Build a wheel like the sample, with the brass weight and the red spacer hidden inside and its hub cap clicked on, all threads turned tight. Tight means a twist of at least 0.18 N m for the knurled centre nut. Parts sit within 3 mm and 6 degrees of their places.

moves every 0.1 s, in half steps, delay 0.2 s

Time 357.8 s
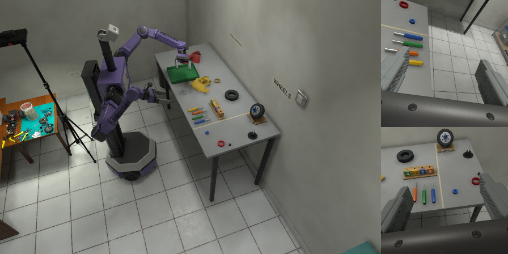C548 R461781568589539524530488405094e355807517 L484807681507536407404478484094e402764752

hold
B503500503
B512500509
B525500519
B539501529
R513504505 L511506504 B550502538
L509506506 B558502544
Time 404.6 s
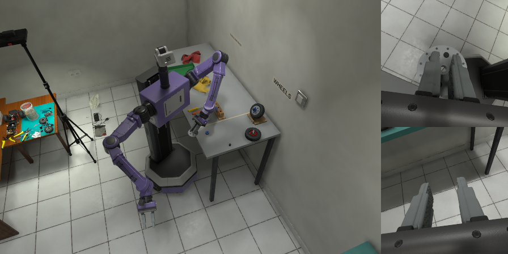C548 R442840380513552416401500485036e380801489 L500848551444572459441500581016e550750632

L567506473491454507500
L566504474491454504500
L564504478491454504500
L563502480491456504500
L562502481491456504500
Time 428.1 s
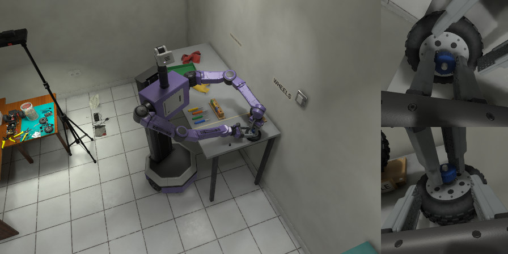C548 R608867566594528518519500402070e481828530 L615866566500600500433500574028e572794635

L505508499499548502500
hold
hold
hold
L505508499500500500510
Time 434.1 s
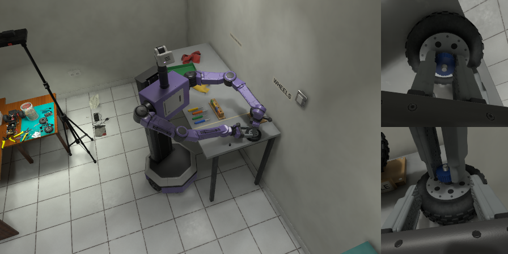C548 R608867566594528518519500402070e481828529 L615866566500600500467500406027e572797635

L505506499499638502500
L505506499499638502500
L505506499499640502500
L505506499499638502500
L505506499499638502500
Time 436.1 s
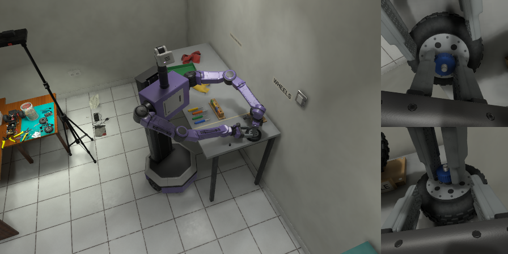C548 R608867566594528518519499402070e481828530 L615866566500600500532500595038e572794635

L507506497499492502500
L507506497499454502500
L507508497501408503500
L505508499502374501500
L505506499502364501500
L507506497500362500500
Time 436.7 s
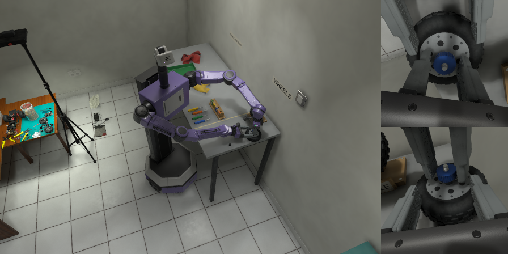C548 R608867566594528518519499402070e481828530 L615866566500600499510501600039e572794635

L507506497499362502500
L507506497499362502500
L505506499502362501500e502510501
L505506499502362501500
L505508499502362501500
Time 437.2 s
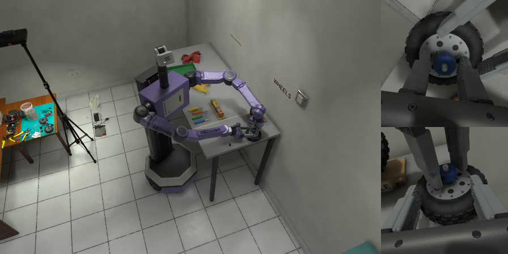C548 R608867566594528518519499402070e481828530 L615866566500600499426500567039e572795635

L507506497500362500500
L507506497500362500500
L505506499499362502500
L505506499499362502500
L505506499501360503500
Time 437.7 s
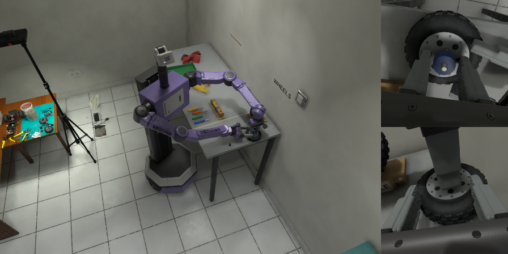C548 R608867566594528518519499402070e481828530 L615866566500600500409500460039e572796635

L507506497502362501500
L507506497502362501500
L507506497500362500500
L505508499500362500500
L507508500501362503500e501514503
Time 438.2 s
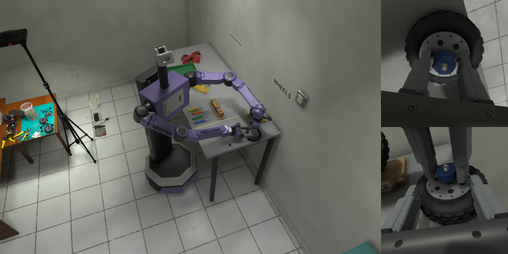C548 R608867566594528518519499402070e481828530 L615866566500600500489500401039e572797636

L507508500501362503500e501516503
L507506497501360503500
L507506497502362501500
L507506497502362501500
L505506499500362500500
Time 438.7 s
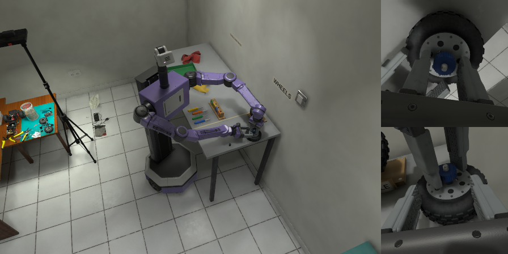C548 R608867566594528518519499402070e481828530 L615866566500600500581500441039e572800636

L505506499500368500500
L505506499500408500500
L507506497501454503500
L507506497
hold
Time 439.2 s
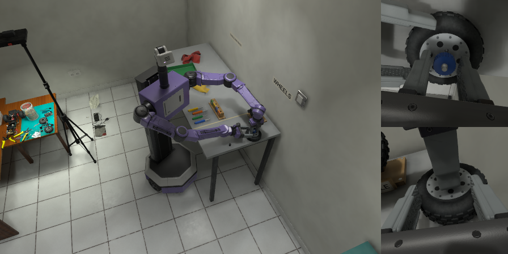C548 R608867566594528518519499402070e481828530 L615866566501600500594500534039e572801637

L505506499500500500500
hold
hold
hold
L507508497501500503461
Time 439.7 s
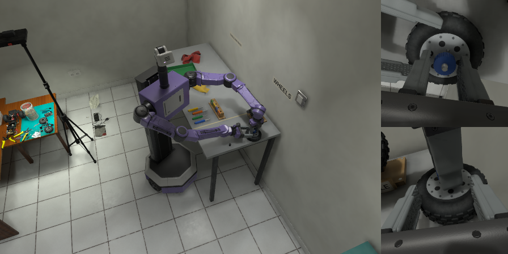C548 R608867566594528518519499402070e481828530 L615866566500600500592500540039e572801637

hold
hold
L505508499500500500500
L507508497500508500500
L507508497500546500500
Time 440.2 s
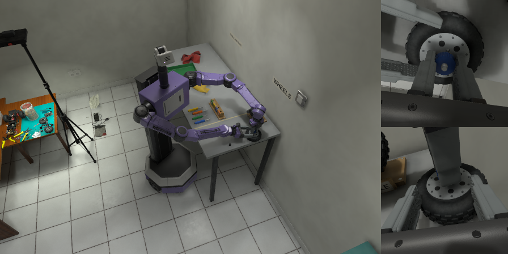C548 R608867566594528518519499402070e481828530 L615866566500600500592500540027e572801636

L507508497500592500500
L507508497500626500500
L508508495500636500500
L508508495500638500500
L508508495500638500500
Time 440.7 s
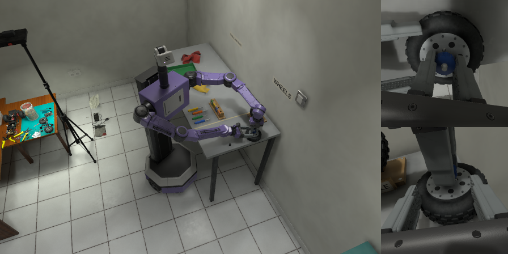C548 R608867566594528518519499402070e481828530 L615866566500600500600500498027e572800636

L507508497500638500500
L507508497500638500500
L507508497499638502500
L507508497499638502500
L507508497499638502500
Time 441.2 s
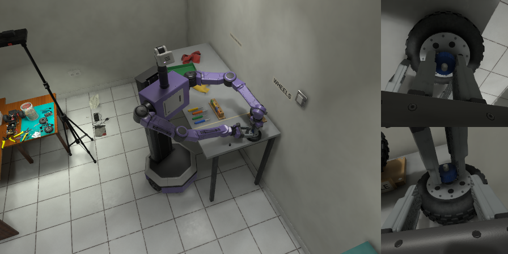C548 R608867566594528518519499402070e481828530 L615866566500600500548500412027e572798635

L507508497497640501500
L507508497499640502500
L507508497499638502500e500504504
L507508497499638502500e500504504
L507508497499638502500e499498502
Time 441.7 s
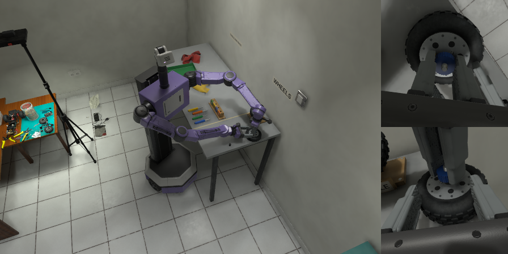C548 R608867566594528518519499402070e481828530 L615866566500600500439500421027e572796635

L507508497499638502500e498492499
L507508497499638502500e498492499
L507508497499638502500e500496500
L507508497499640502500
L508508498499640502500
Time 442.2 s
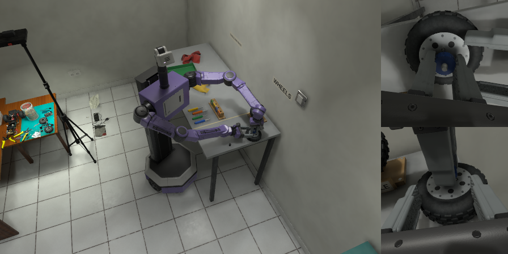C548 R608867566594528518519499402070e481828529 L615866566501600500400500502027e572796635

L508508498499638502500
L508508498499638502500
L508508498500638500500
L508508498500638500500
L508508498500630500500
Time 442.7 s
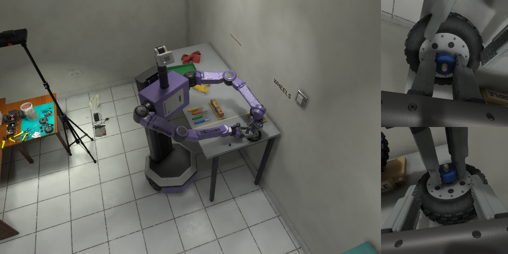C548 R608867566594528518519499402070e481828530 L615866566500600500461500592027e572795634

L508508498499592502500
L508508498499548502500
hold
hold
hold
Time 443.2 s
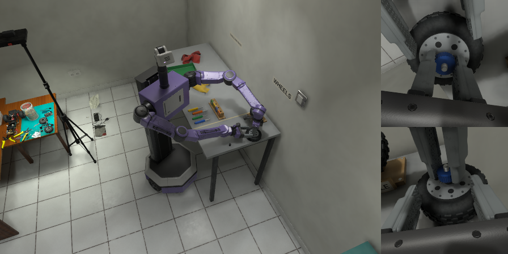C548 R608867566594528518519499402070e481828530 L615866566500600500532500595027e571794634

L507508497500500500512
hold
hold
L507506497499498502500
L505506499499492502500
L507506500499452502500
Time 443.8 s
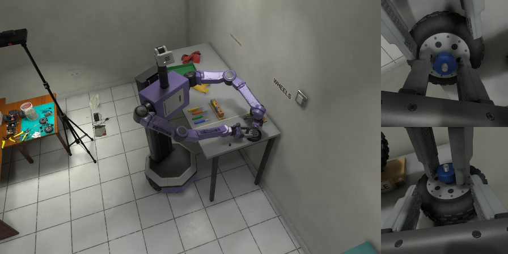C548 R608867566594528518519499402070e481828529 L615867566500600500533500595039e571794634

L507506500499408502500
L507506497502374501500
L507506497502364501500
L507506497502362501500
L505506499499362502500
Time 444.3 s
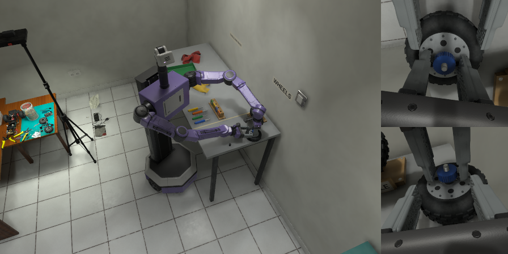C548 R608867566594528518519499402070e481828530 L615866566500600500489500599039e572794634

L505506499499362502500e502512508
L505506499500362500500
L505508499502362501500
L507506497500362500500
L507506497499362502500
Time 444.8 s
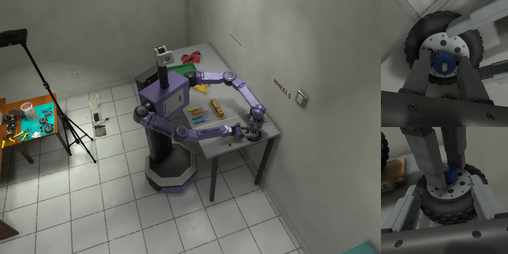C548 R608867566594528518519499402070e481828530 L615866566500600500409500541039e572796635

L508506498500362500500
L507508500502362501500
L507508497502362501500
L505506496501362503500
L507506497499362502500
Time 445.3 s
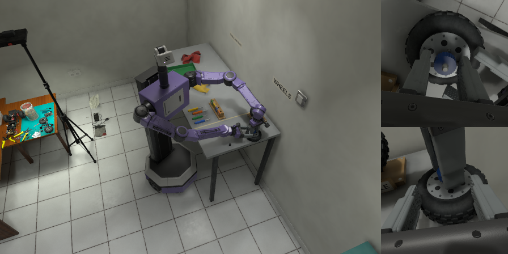C548 R608867566594528518519499402070e481828530 L615866566500600500419500441039e572797635

L505506499500362500500
L505506499500362500500
L505506499502362501500
L507508500501362503500
L508508498501362503500e500518504
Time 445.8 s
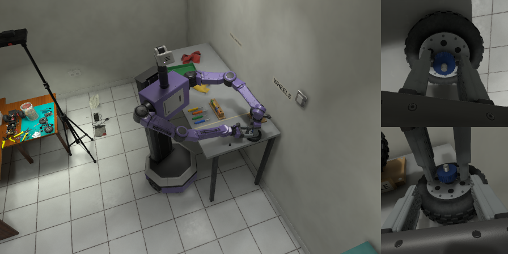C548 R608867566594528518519499402070e481828530 L615866566500600499500499400039e572798635

L507506497499360502500e502514501
L505506499502360501500
L505506499502362501500
L505506499502362501500
L507506497499370502500
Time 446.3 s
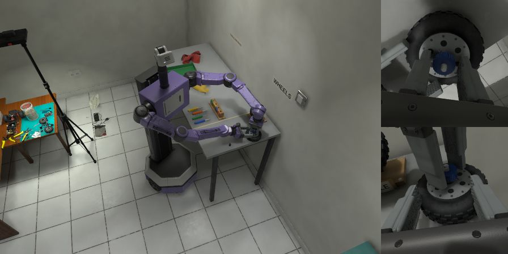C548 R608867566594528518519499402070e481828530 L615867566500600499591500460039e572800636

L507506497499408502500
hold
L505506499502486501500
L505506499
hold
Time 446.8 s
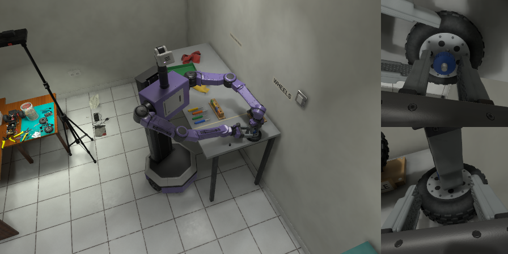C548 R608867566594528518519499402070e481828530 L615866566500600499592500539039e572801636

L505508499500502500461
hold
hold
L507506497
L507506497501508503500
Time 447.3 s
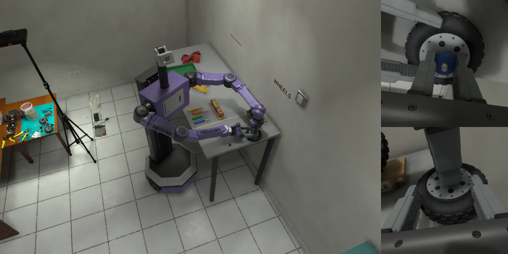C548 R608867566594528518519499402070e481828530 L615866566501600500592500540027e572801636

L507506497499546502500
L507506497499590502500
L507506497499624502500
L507506497500636500500
L507506497500638500500
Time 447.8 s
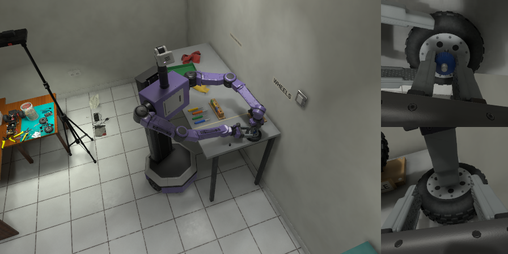C548 R608867566594528518519499402070e481828530 L615866566500600499598500517027e572801636

L507506497500638500500
L505508499500638500500
L505508499500638500500
L505508499500638500500
L505508499500640500500
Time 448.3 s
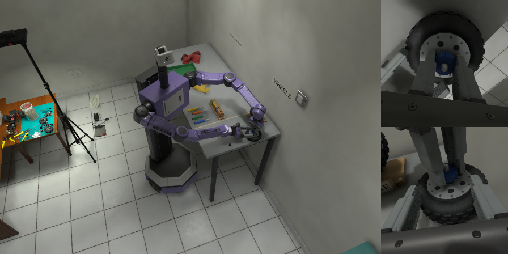C548 R608867566594528518519499402070e481828530 L615866566500600500565500424027e572799635

L505508499500640500500e501502503
L505508499500640500500
L505508499499638502500
L505508499499638502500
L505508499499638502500
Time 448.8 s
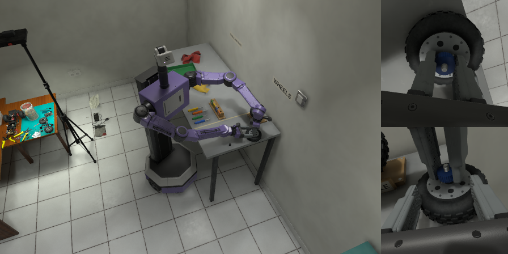C548 R608867566594528518519499402070e481828530 L615867566500600500477500403027e572798635

L505508499499638502500
L505508499499638502500
L505508499500638500500
L505508499500638500500
L505508499500638500500
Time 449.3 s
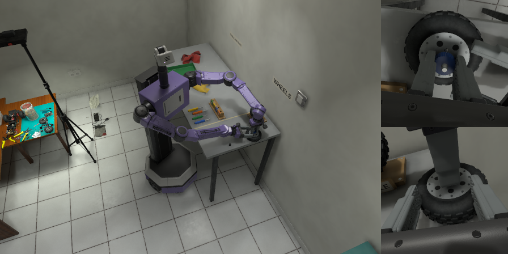C548 R608867566594528518519499402070e481828530 L615867565500600500402500481027e572796635

L505508499500638500500
L507508500499640502500
L507508500499640502500
L507508500499638502500
L505508499500638500500
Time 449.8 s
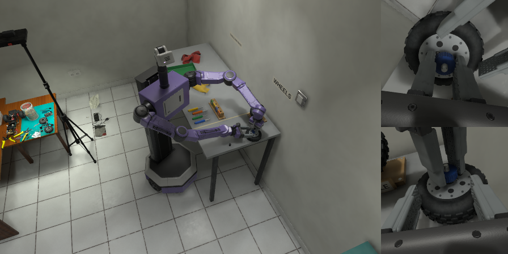C548 R608867566594528518519499402070e481828530 L615867566500600500435500576027e572795634

L507508497500630500500
L507508497500592500500
L507508497499548502500
hold
hold
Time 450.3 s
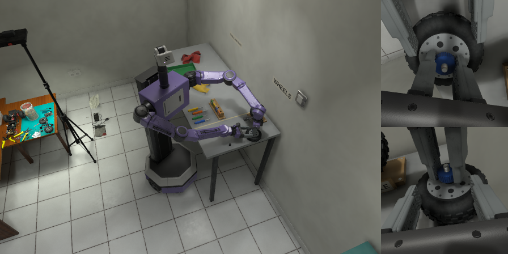C548 R608867566594528518519499402070e481828530 L615867566500600500526500597027e571794634

hold
L505506499499498502512
hold
hold
L508506498500500500500
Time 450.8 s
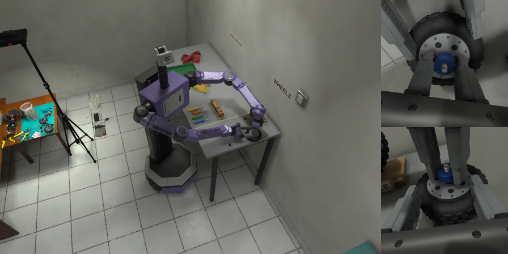C548 R608867566594528518519499402070e481828530 L615867566500600500532500595039e571794634

L508506498500494500500
L508508498500454500500
L505506499500408500500
L505506499501374503500
L505506499501364503500
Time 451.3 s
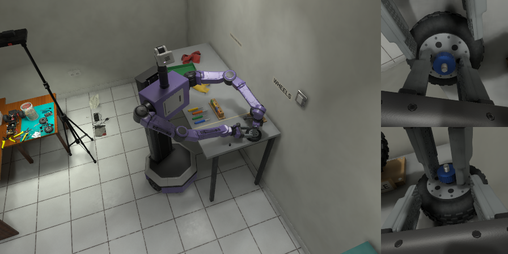C548 R608867566594528518519499402070e481828530 L615867566500600500525500597039e571794634

L507506497501362503500e501514503
L507506497500362500500
L507506497500362500500
L505508499500362500500
L505506499499362502500
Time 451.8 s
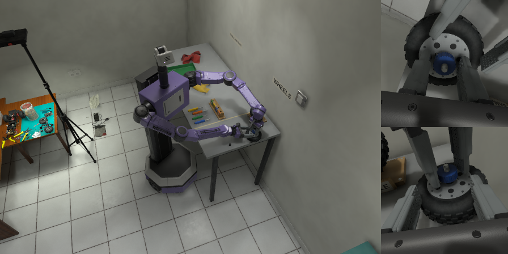C548 R608867566594528518519499402070e481828530 L615867565500600500433500574039e572795634

L505506499501362503500
L507506497501362503500
L507508497502362501500
L507508497502362501500
L505506499500362500500
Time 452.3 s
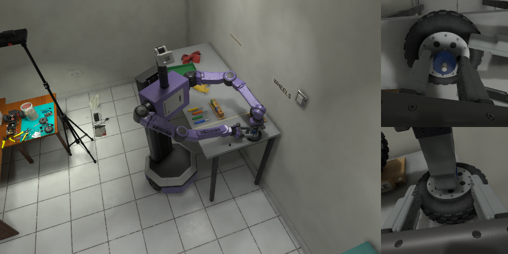C548 R608867566594528518519499402070e481828530 L615867566500600500402500479039e572796635

L505506499500362500500
L505506499500362500500
L508506498501362503500
L507506497501362503500
L505506499501362503500
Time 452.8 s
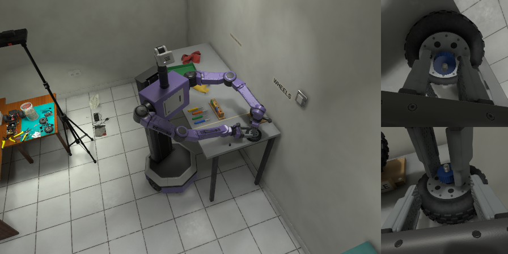C548 R608867566594528518519499402070e481828530 L615867566501600500469500405039e572798635

L505506499502362501500
L507506500500362500500
L507506500502360501500
L505508499501360503500e502514501
L507506497501362503500e501516503
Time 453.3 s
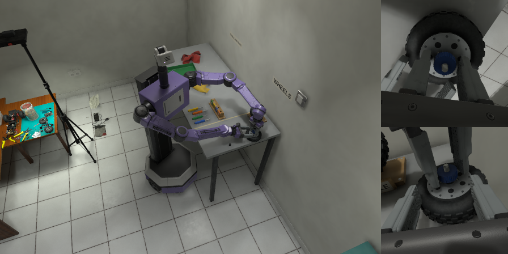C548 R608867566594528518519499402070e481828530 L615867566500600500558500419039e572799635

L507508497500362500500
L505506499500370500500
L505506499502408501500
hold
L507506497
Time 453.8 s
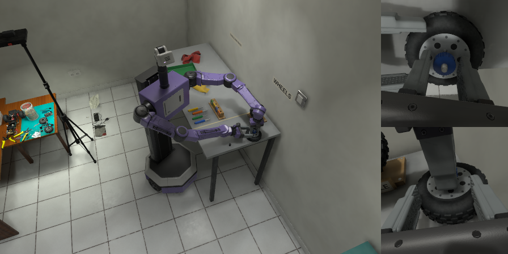C548 R608867566594528518519499402070e481828530 L615867566500600500598500520039e572802636

L507508497500498500500
hold
hold
hold
L505506499
